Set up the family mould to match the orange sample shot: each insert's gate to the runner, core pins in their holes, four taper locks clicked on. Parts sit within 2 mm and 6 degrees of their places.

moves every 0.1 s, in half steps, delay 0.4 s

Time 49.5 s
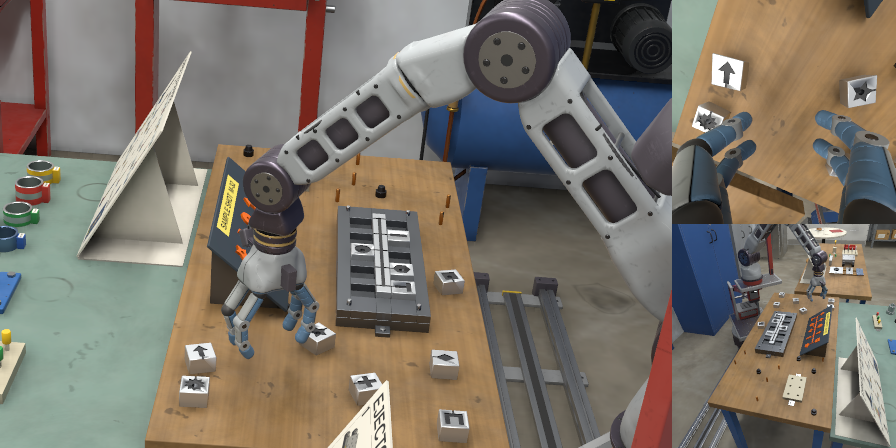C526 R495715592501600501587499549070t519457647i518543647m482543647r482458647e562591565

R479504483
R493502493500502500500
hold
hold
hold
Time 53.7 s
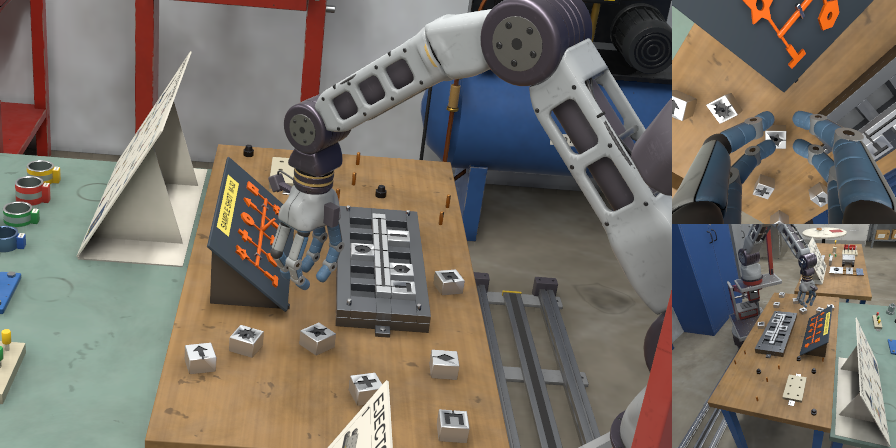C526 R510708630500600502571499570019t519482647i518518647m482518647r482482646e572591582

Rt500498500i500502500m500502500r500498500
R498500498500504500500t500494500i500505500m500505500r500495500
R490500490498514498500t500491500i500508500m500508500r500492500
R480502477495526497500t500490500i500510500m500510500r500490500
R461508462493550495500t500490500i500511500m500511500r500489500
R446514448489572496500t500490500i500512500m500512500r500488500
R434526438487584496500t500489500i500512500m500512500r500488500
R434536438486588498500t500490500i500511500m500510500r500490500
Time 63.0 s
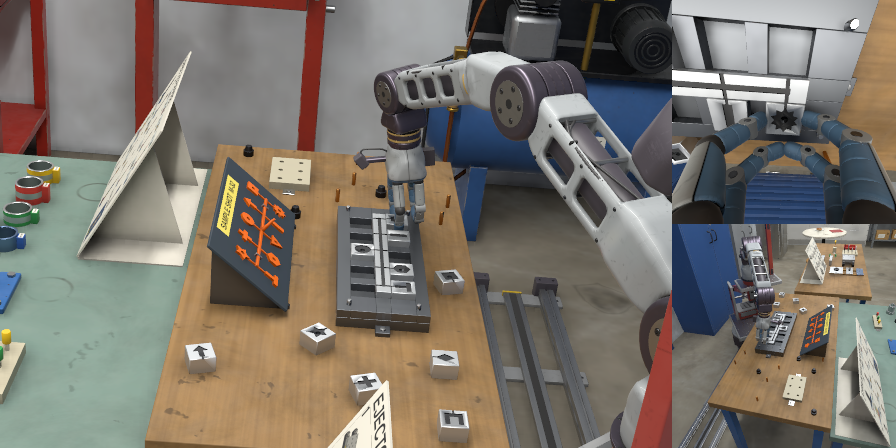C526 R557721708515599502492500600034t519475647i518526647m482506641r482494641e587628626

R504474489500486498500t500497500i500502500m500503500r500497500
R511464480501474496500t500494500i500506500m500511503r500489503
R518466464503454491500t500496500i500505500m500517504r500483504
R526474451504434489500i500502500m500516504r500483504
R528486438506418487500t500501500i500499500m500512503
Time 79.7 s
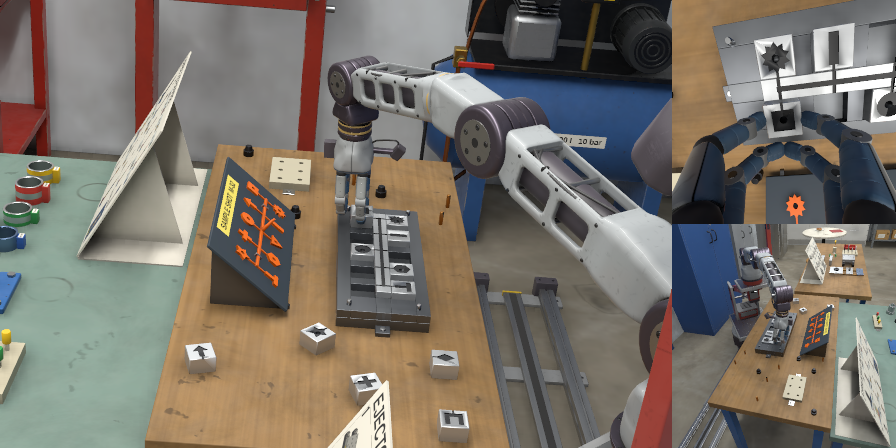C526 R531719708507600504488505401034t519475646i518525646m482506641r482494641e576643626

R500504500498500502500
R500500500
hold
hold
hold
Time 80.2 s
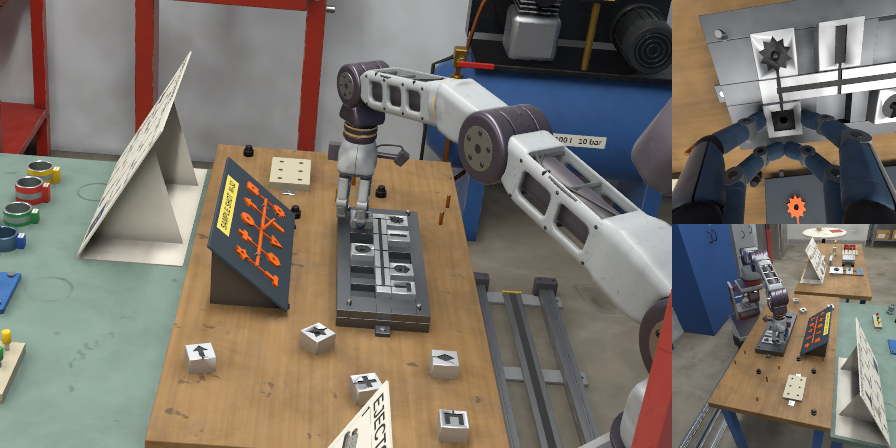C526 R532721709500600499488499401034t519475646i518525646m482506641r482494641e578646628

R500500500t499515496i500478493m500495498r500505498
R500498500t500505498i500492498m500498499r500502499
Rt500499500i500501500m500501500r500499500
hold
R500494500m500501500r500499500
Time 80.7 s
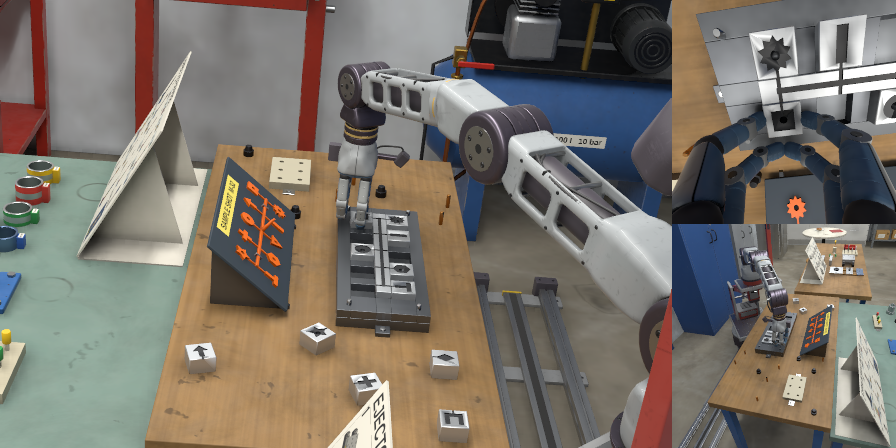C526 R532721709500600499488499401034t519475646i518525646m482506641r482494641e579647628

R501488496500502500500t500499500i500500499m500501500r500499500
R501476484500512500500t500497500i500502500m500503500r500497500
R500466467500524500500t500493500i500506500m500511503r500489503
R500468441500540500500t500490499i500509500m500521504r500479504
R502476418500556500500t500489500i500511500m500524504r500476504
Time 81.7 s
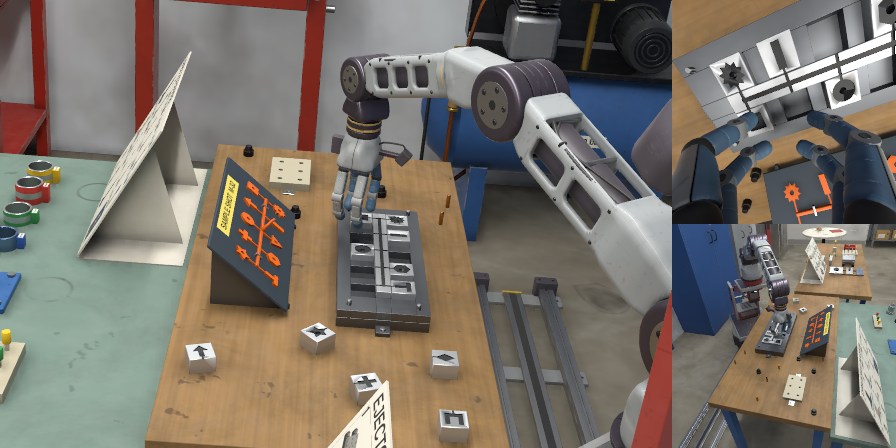C526 R532714697499600500460500408057t519462646i518535646m482526645r482474645e580624620

R511502374498584500500m500501500
R510500372498584500500
R510500372498584500500
R510504370498582500500
R511506368498582498500
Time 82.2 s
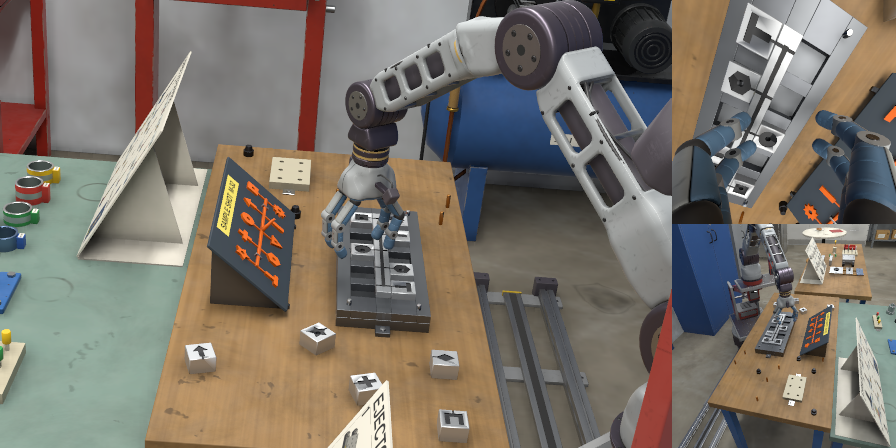C526 R534713665499600501408499461071t519456646i518543647m482542647r482458646e582599602

R509510364498584498500
R509512364498584500500
R507514365498582500500
R506514369498580500500
R505514388498568500500
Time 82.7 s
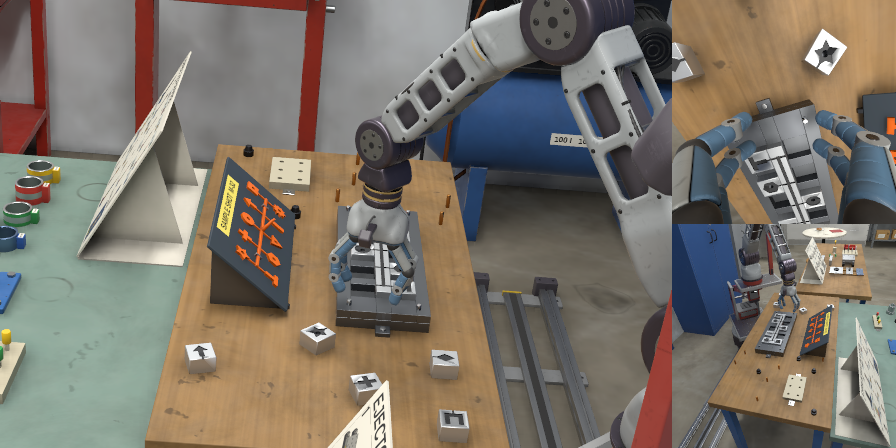C526 R537714631499600501407499536070t519457646i518543647m482543647r482457646e584584583

R505512410498554500500
R502508443498536500500
R499504472498518500500
R500502490
R499500496498502500500
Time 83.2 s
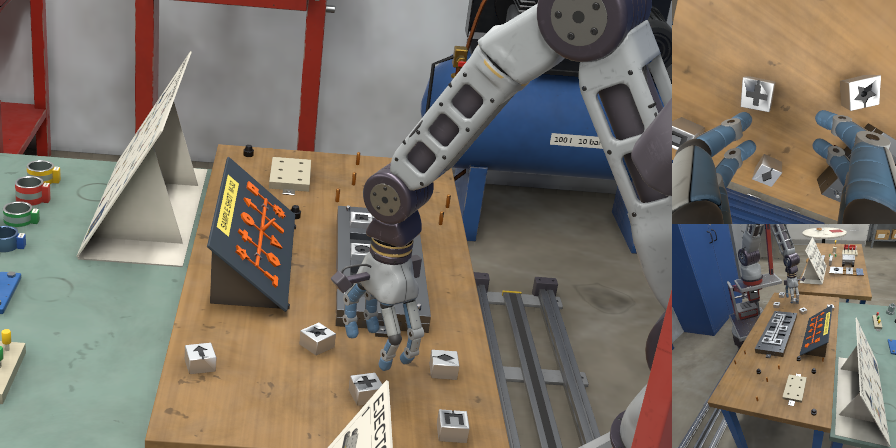C526 R539717596500600502453499588070t519457646i518543647m482543647r482457646e585577566

hold
hold
hold
R500512500t500503500i500497500m500497500r500503500
R500524500t500507500i500493500m500493500r500507500
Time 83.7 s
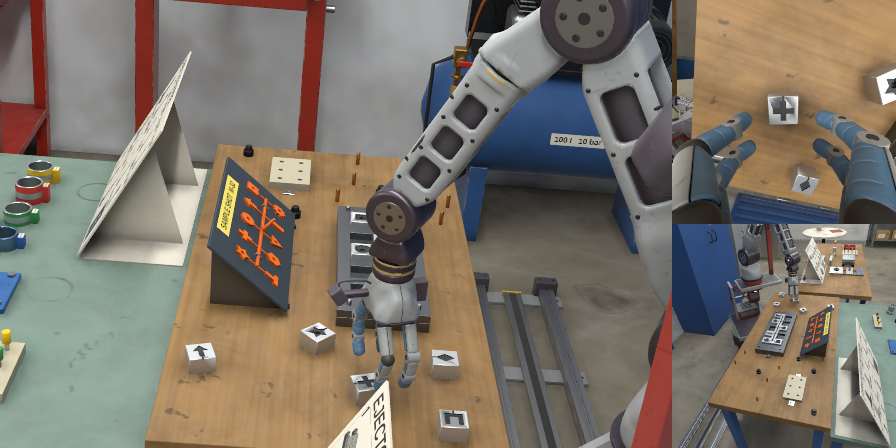C526 R539719588500600501470499595070t519457646i518543647m482543647r482457646e584576563

R500530500500502500500t500510500i500490500m500490500r500510500
R500528500t500511500i500489500m500489500r500511500
R500522500t500511500i500489500m500489500r500512500
R498512500t500511500i500489500m500489500r500512500
R500506500t500511500i500488500m500488500r500512500
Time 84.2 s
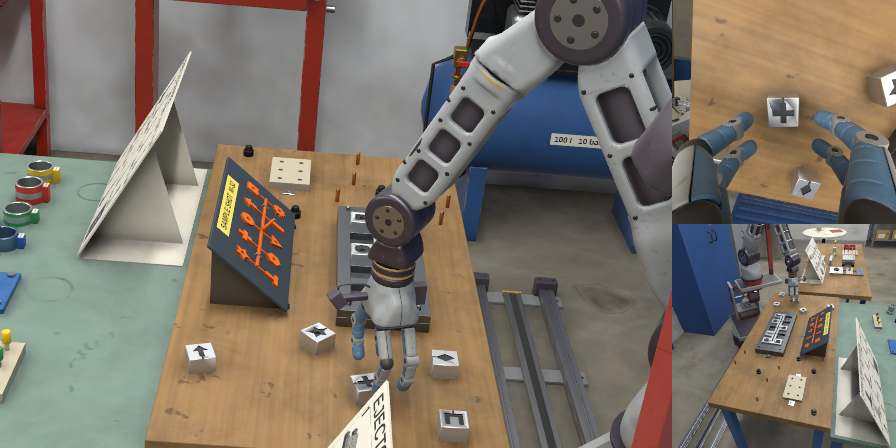C526 R539721588500600500470500595064t519460646i518541647m482540647r482460646e582577564

Rt500501499i500498499m500497499r500502499
Rt500507497i500488496m500491496r500508497
Rt500515494i500478491m500483492r500516493
Rt500518494i500475491m500480492r500519492
Rt500520493i500473490m500484494r500516493
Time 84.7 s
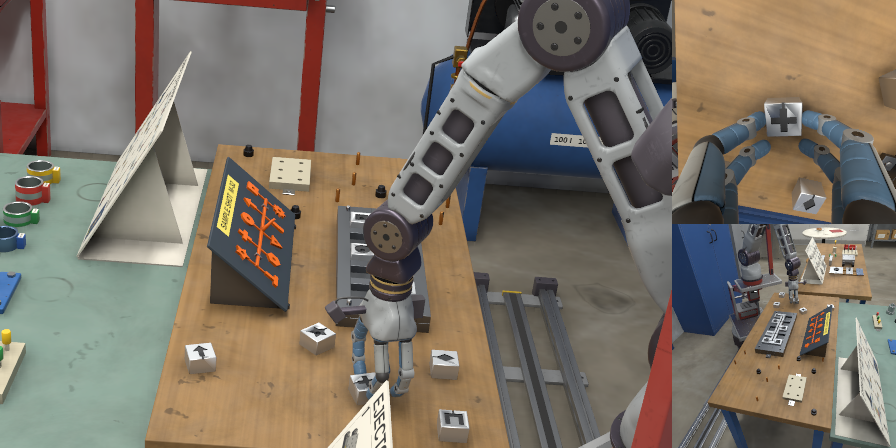C526 R539726588500600500470500596036t519474647i518527647m482523647r482477647e579580566

Rt500521493i500473490r500509497
Rm500494498r500507498
R500498502
R499492506500496500500
R498484513500490500500
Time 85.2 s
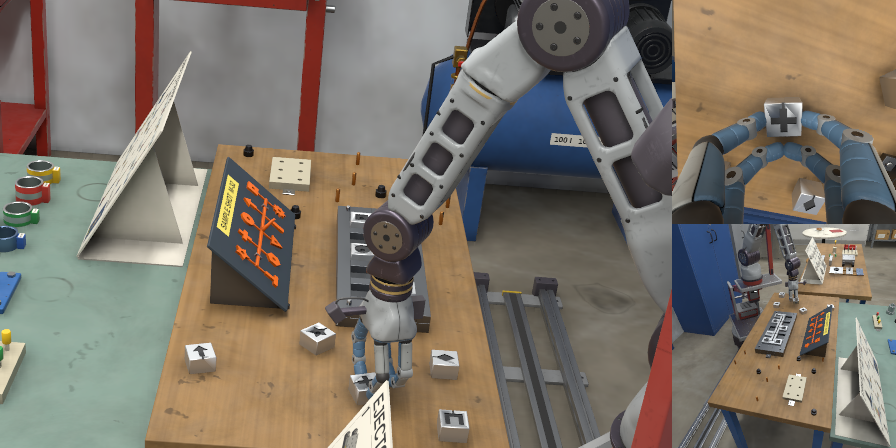C526 R539726588500600500470500596034t519475646i518525646m482506640r482493640e579580566

R499466529500474500500
R498448549500454500500
R494434570500434500500
R492434585500420500500
R492448593500412502500
R488462595500408502500
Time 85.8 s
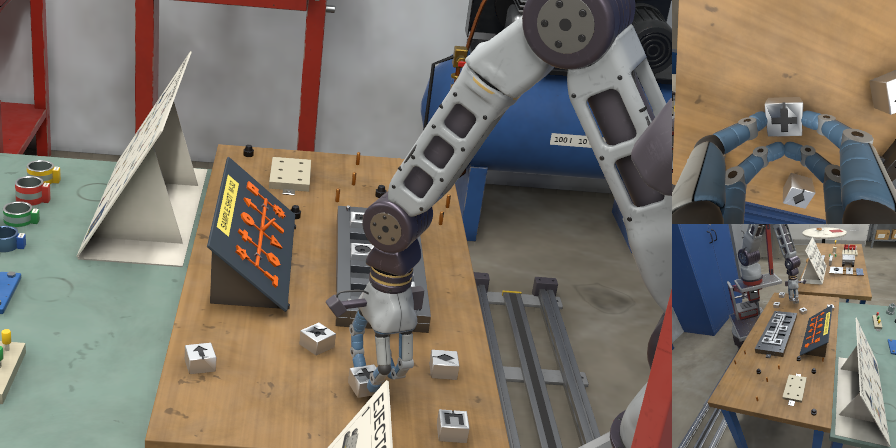C526 R539723591500600500461500592034t519476646i518526646m482506641r482494641e581579566

R488480593500408502500
R488492592500408502500
R487500588498406500500
R485500586498406500500
R486500584498408502500
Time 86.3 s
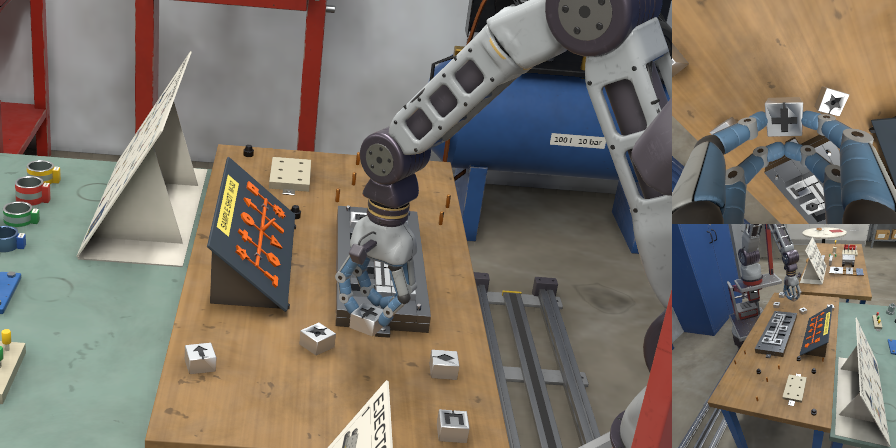C526 R536708613499600500410499543034t519476646i518526646m482506641r482494641e588577572

R487500579498408502500
R487504577498408500500
R489510577498408498500
R493516574496410499500
R494520568496414499500
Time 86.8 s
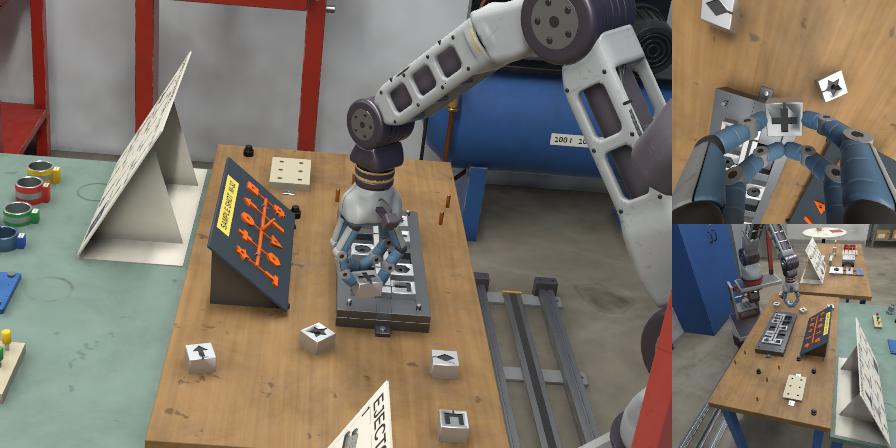C526 R533708636499600497408498460034t519476646i518526646m482506641r482494641e584585585

R494520558498426498500
R496516545500442498500
R499510527500464498500
R500504514500482500500
hold
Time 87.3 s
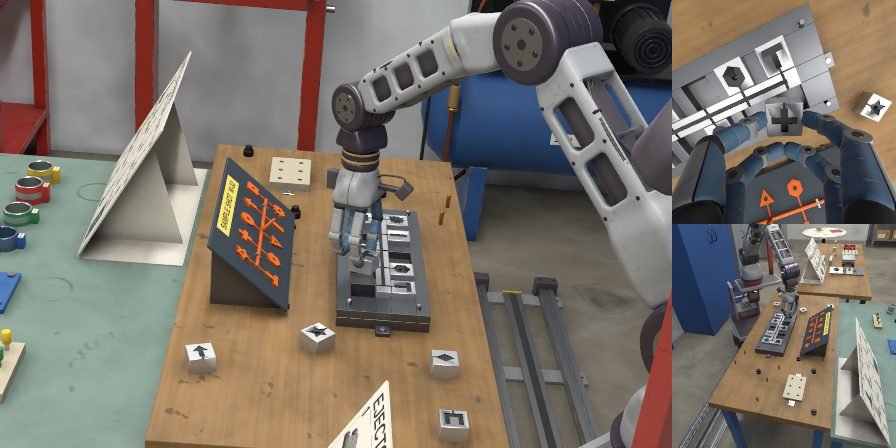C526 R530711656504600494468495406034t519476646i518526646m482506641r482494641e579598599

hold
hold
R500498500502500498500
hold
hold
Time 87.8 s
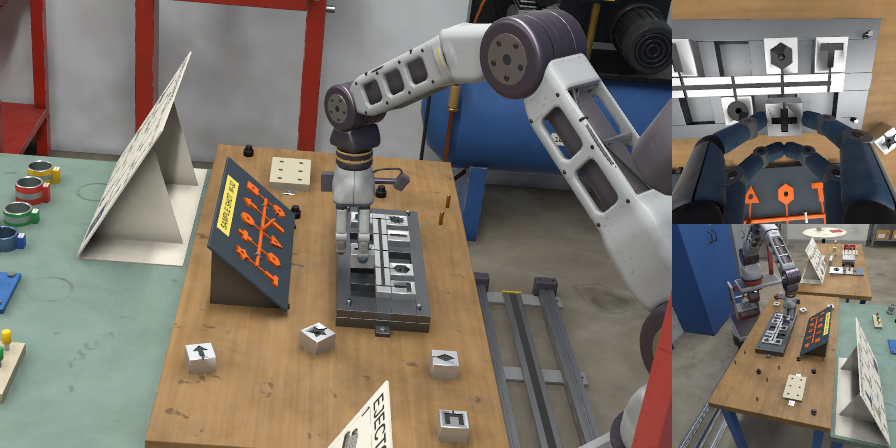C526 R530714663506600494498495400034t519476646i518526646m482506641r482494641e577604603

hold
R500502500
R500506500
R500508500
R500508500
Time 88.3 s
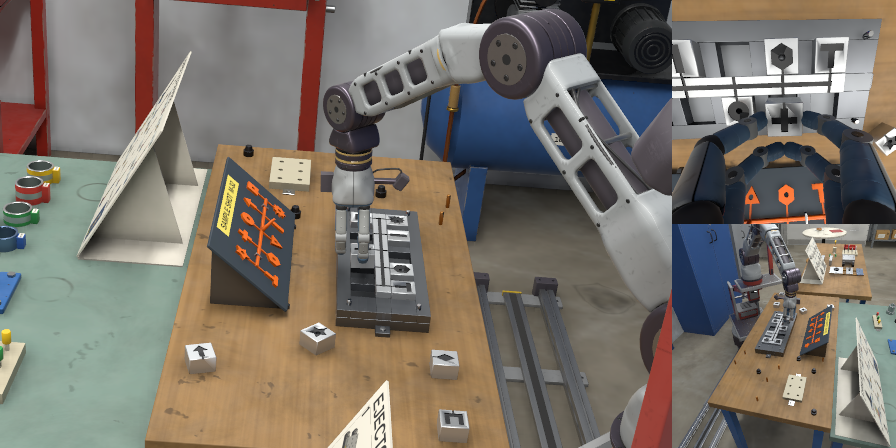C526 R530714663507600495498495400034t519476646i518526646m482506641r482494641e577604603

R502508500
R504508499
R506506499
R504506499
R502504502t499519493i501471489m500493497r500507497
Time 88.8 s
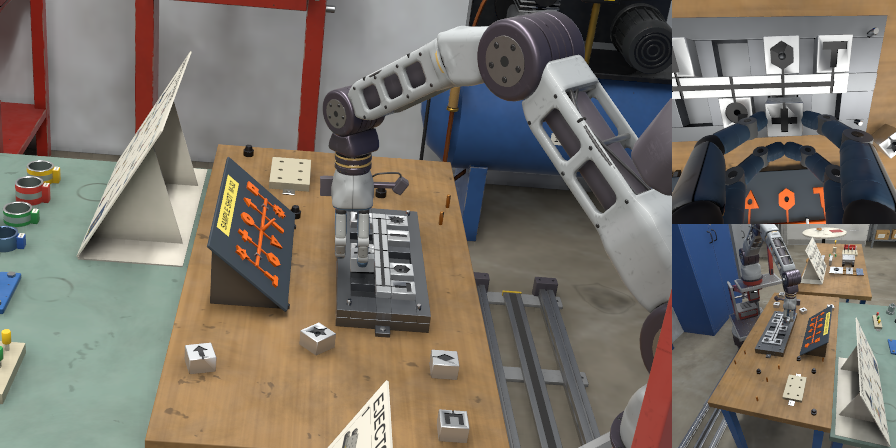C526 R530716663507600495498495400034t519476646i518526646m482506641r482494641e577605603

R501504504
R501504504500500502500
R500506500503498506500
R502508498507500507500
R502508498507500507500
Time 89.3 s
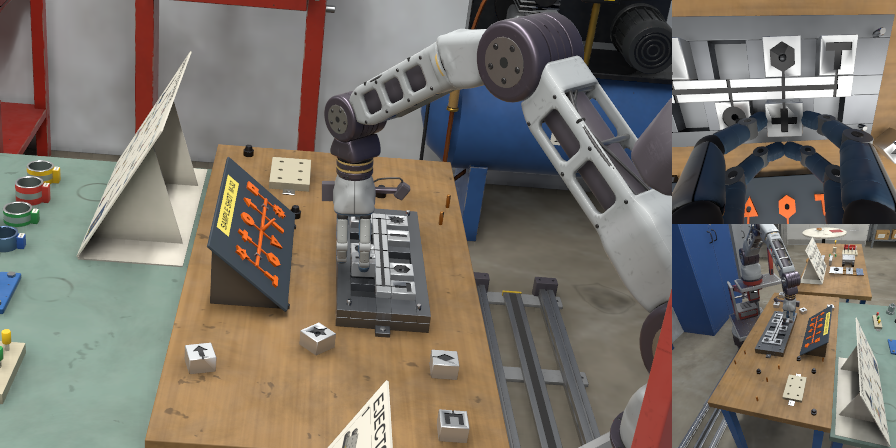C526 R530718664507600495498495400034t518476646i518526646m482506641r482494641e577605604

R502506498505500507500
R502506500
R500504500502498502500
hold
hold
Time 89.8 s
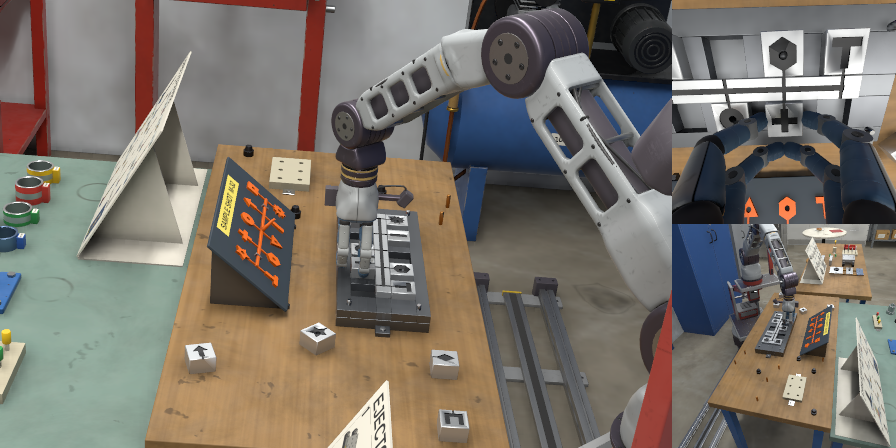C526 R531721663502600499498499400034t518476646i518526646m482506641r482494641e578604603

R500498500500500500500
hold
R500500500t500510497i500485496m500496498r500504498
Rt500501500i500499500m500499500r500501500
R500498500t500499500i500501500m500501500r500499500
hold
R500496498t500500499i500500499m500501500r500499500
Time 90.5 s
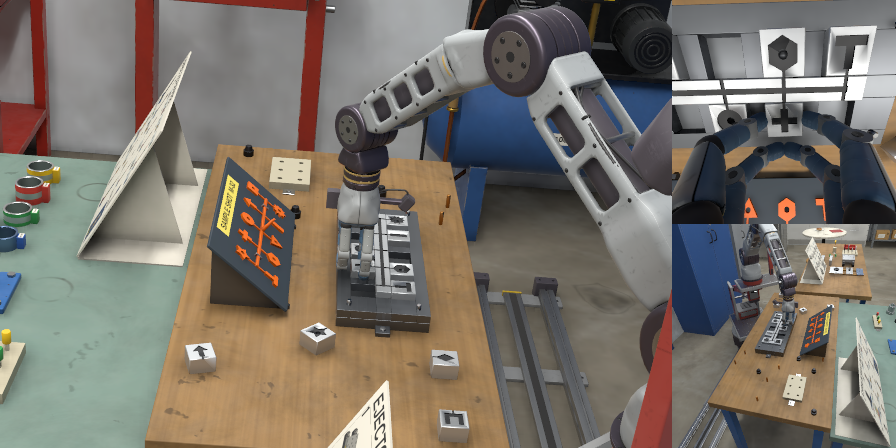C526 R531721663500600500498500400034t518476646i518526646m482506641r482494641e578603603

R496490490500496500500t500499500i500500499m500501500r500499500
R489478471500488500500t500495500i500504500m500505501r500495501
R478466445500480500500t500491500i500508501m500517504r500483504
R466464412500468500500t500488499i500511500m500524504r500477504
R458474386500456500500t500489500i500511500m500524504r500476503
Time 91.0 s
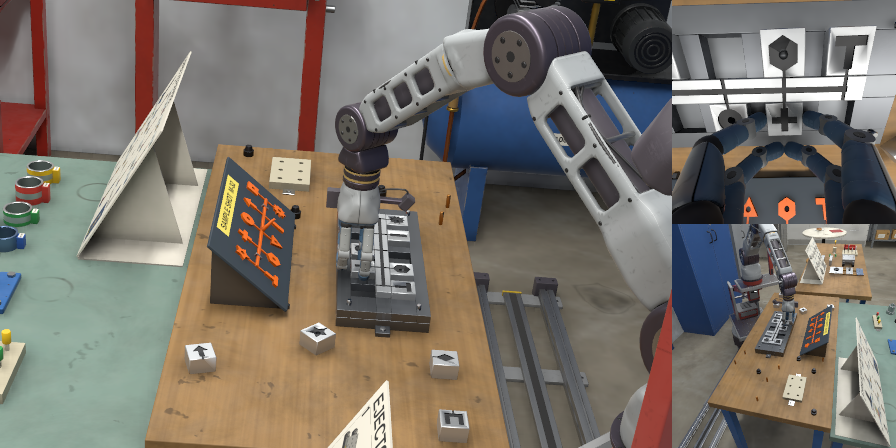C526 R531721663500600500498500400038t518474646i518528646m482507641r482492641e578603603

R453490370498450500500t500491500i500512500m500520502r500480502
R452502366498448500500i500508500m500513501r500487501
R456514378498452500500t500499500i500503500
R464522401498462500500i500499500r500497500
R476526431498474500500i500498500m500502500
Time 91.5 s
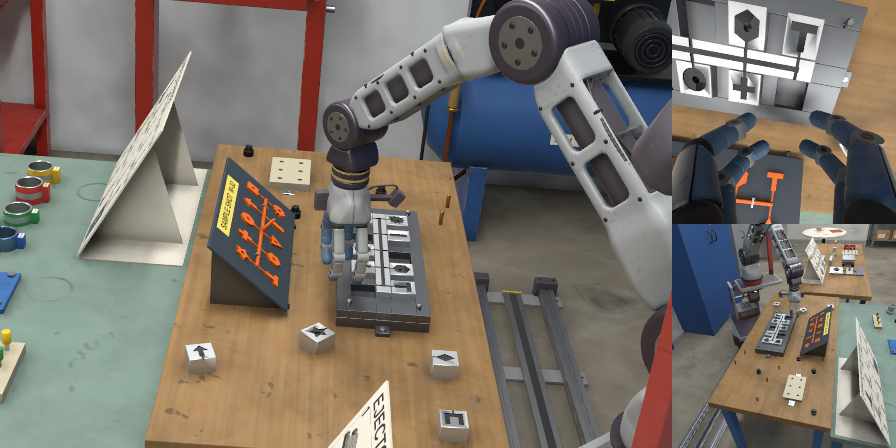C526 R524714645500600501522501403062t518460646i518538646m482529646r482471646e577594591

R485518462500484500500i500498500r500499500
R493510485
hold
hold
hold
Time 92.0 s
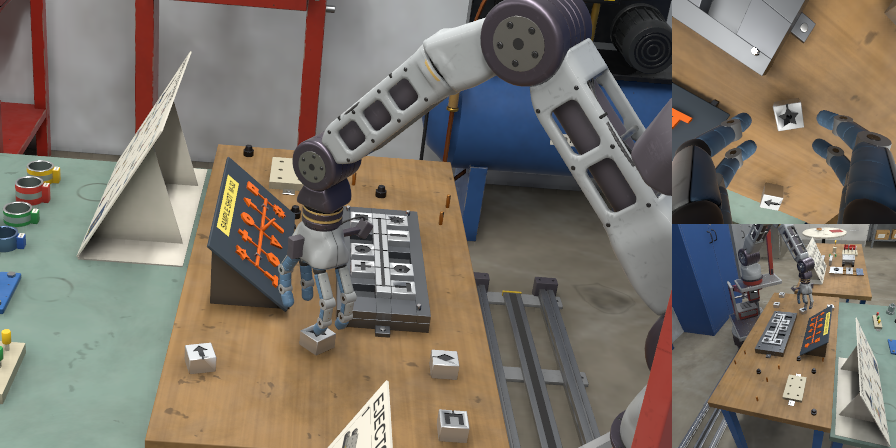C526 R514717616500600500557500418072t518456646i518544647m482542647r482458647e571590578

R500500500
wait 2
R500512500t500504500i500496500m500496500r500503500
R500524500500502500500t500507500i500493500m500493500r500507500
R500530500500504500500t500510500i500490500m500490500r500510500
R500528498t500511500i500489500m500489500r500511500
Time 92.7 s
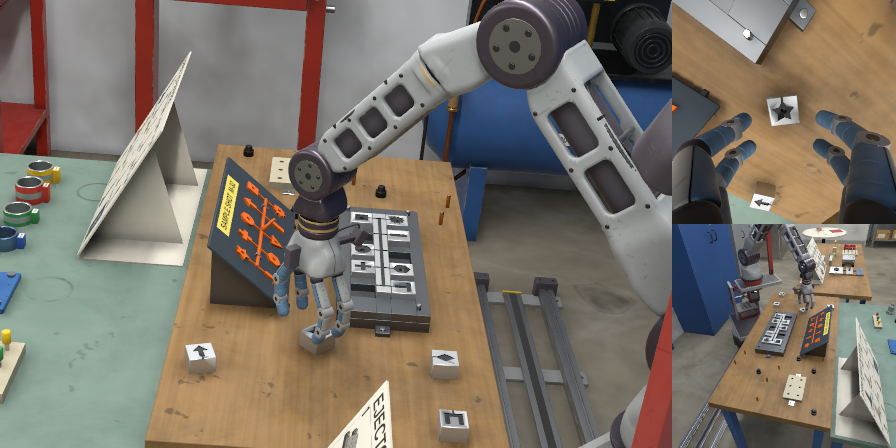C526 R513719614500600500560500420071t518456646i518543647m482543647r482458647e570590577

R500524498t500511500i500489500m500489500r500512500
R500514500t500511500i500488500m500488500r500512500
Rt500511500i500488500m500488500r500511500
R502502500t500502499i500498499m500498499r500502499
Rt500508497i500488496m500491496r500509496
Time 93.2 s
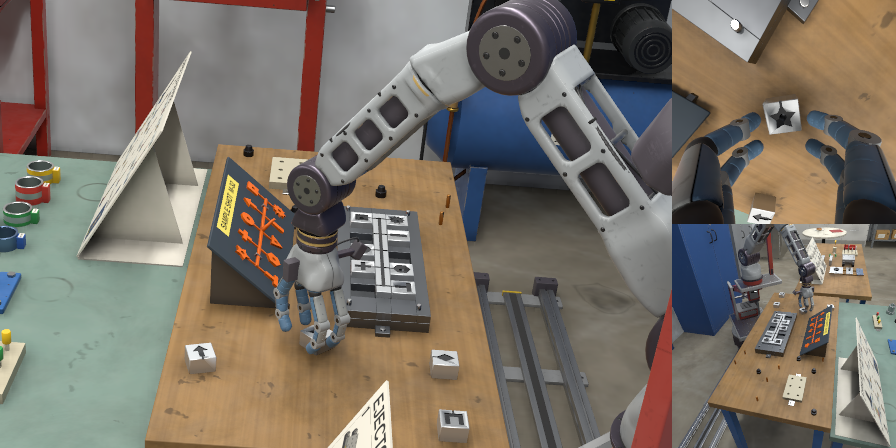C526 R513725614500600500558500419047t518469647i518532647m482532647r482468647e568593578

Rt500515494i500478491m500483492r500517492
Rt500518494i500476491m500481492r500519492
Rt500520493i500473490m500484494r500516494
R500500500t501521493m500492498r500508498
hold
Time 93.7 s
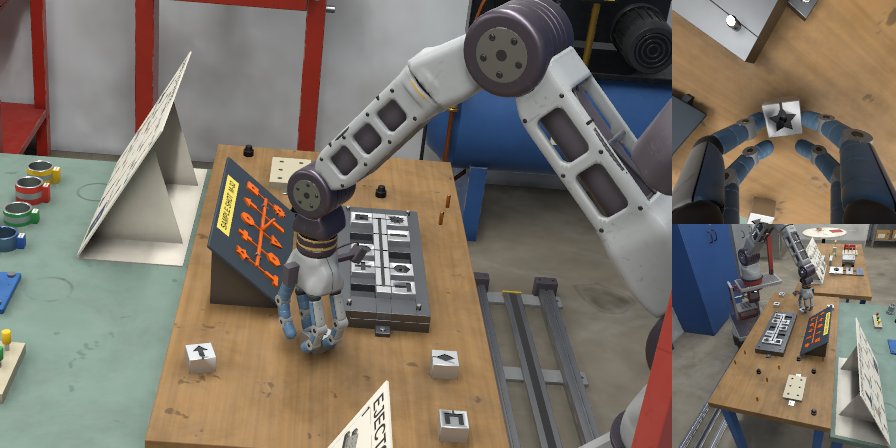C526 R513726614500600500558500419035t518474646i518525646m482518644r482482644e567594579

hold
R500492500
R500482502500502500500
R503458506500506500500
R507438517500510500500
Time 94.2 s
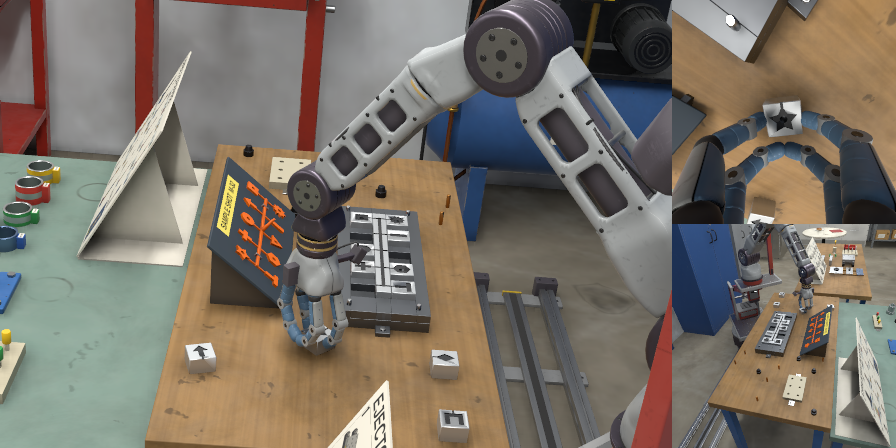C526 R513726614500600500558500419034t519475646i518525646m482506641r482494641e567594579

R520432543500526500500
R531446572500544498500
R545468598499562494500
R552490613499570492500
R551506607498566490500t499519493i501472489
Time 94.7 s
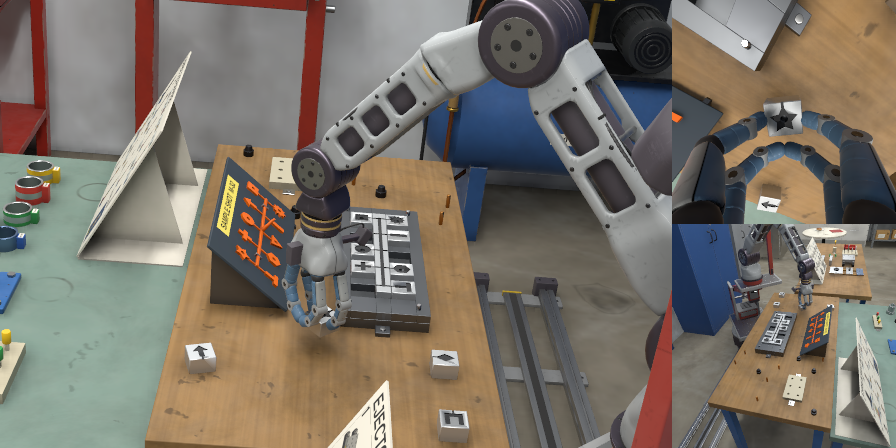C526 R514717617500600500553500415034t519476646i518526646m482506641r482494641e571590578

R542514588496554490500
R526514556497534492500
R513510530499518496500
R504504510
hold
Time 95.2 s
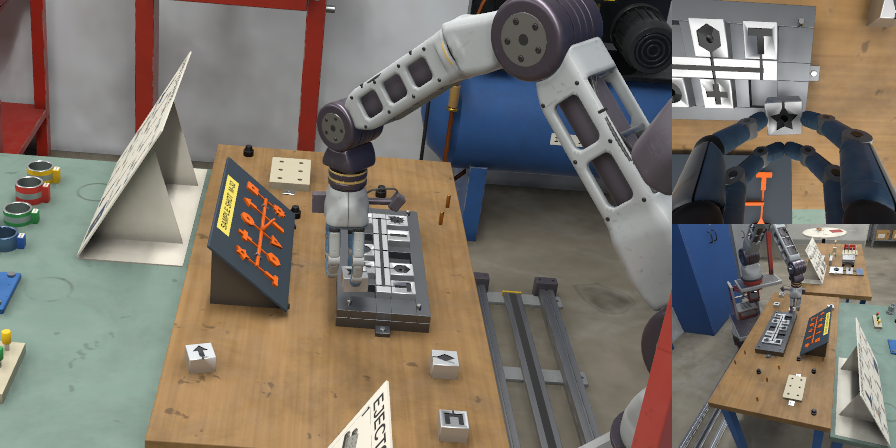C526 R526712643505600497499497400034t518476646i518526646m482506641r482494641e577592589

hold
hold
hold
R500498500500496500500
R500496498500490498500
R498500498500488498500
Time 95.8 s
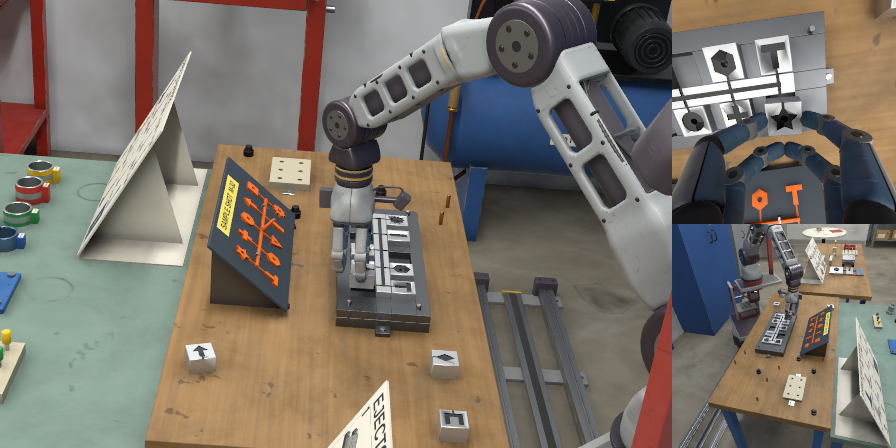C526 R529714649507600495487496401034t518476646i518526646m482506641r482494641e577596595

R498506500
R500510500
R502508500
R502508500
R504508499
R504506499
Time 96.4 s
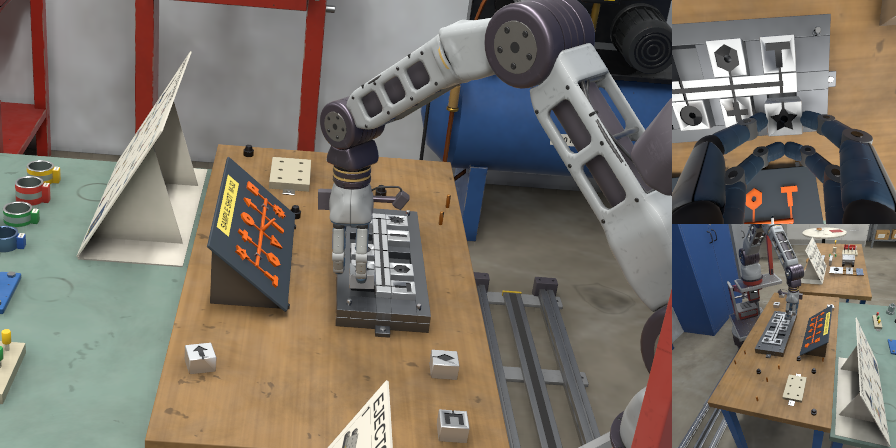C526 R529715648508600496494496400034t518476646i518526646m482506641r482494641e577597595

R504504501
R502504502
R500504502
R500504502500500502500
R500506500503500506500
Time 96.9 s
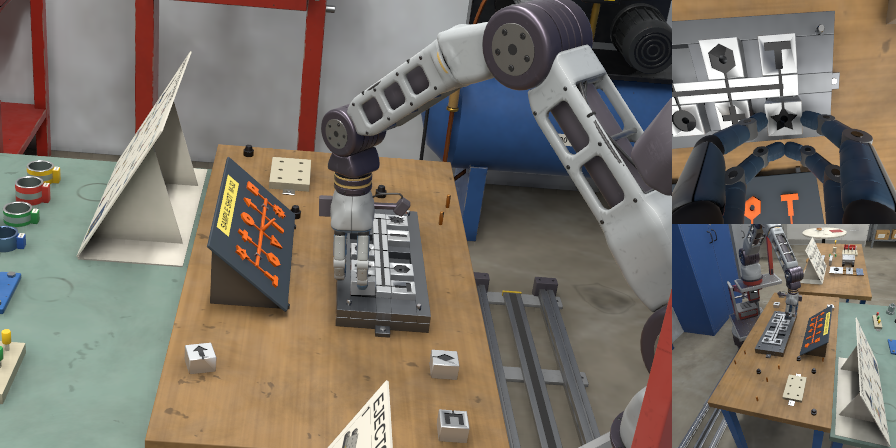C526 R530718648508600496493496400034t518476646i518526646m482506641r482494641e576598596

R502506498505500507500
R502508498508500509500
R502506498507500507500
R502506498
R500504500500500502500
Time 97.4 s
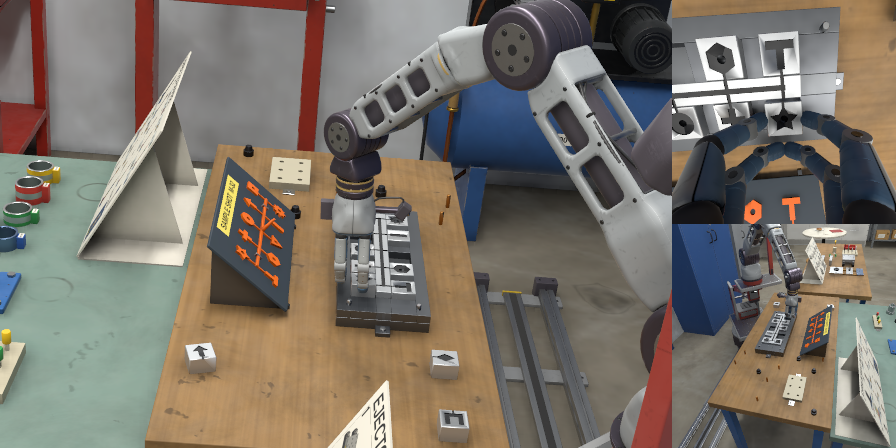C526 R530719649506600496493497400034t518476646i518526646m482506641r482494641e577598596

hold
hold
hold
Rt500510497i500485496m500497498r500504498
Rt500501500i500499500m500499500r500501500
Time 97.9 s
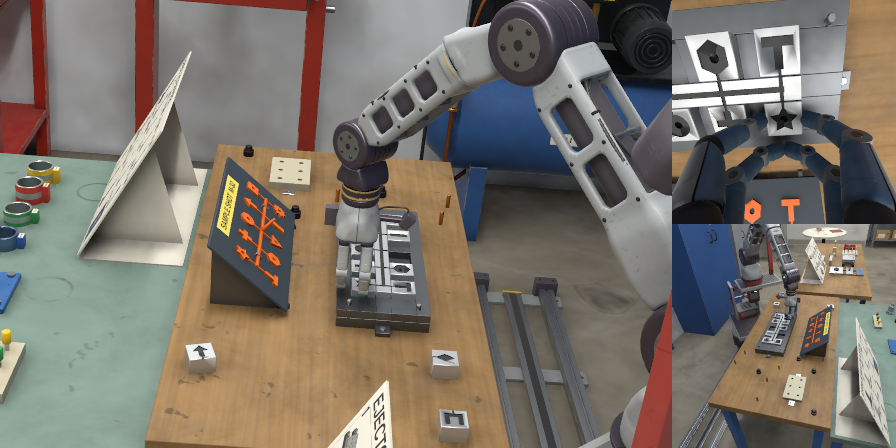C526 R530721648501600500493500400034t518476646i518526646m482506641r482494641e578596595

Rt500499500i500501500m500501500r500499500
hold
R500496500t500499500i500500499m500501500r500499500
R500490498i500501500m500501500r500499500
R495476497500502500500t500495500i500504500m500505501r500495501
R488466490500506500500t500491499i500508500m500517503r500483503
R468466477500518500500t500489499i500510500m500524504r500476504
R446476461500530500500t500489500i500512500m500524504r500476504
R423488444500544500500t500490500i500512500m500520502r500480502
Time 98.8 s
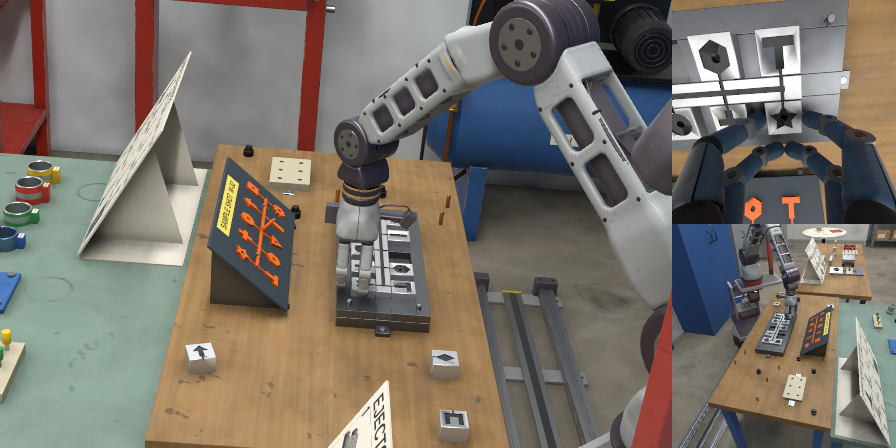C526 R530720648500600500493500400039t518473647i518528646m482508641r482492641e578596595

R407494433500554500500t500494501i500507500m500513501r500487501
R397500425498558500500t500498500i500503500
R397500423498560500500t500501500i500499500
R397504423500562500500
R397508421500562502500r500499500
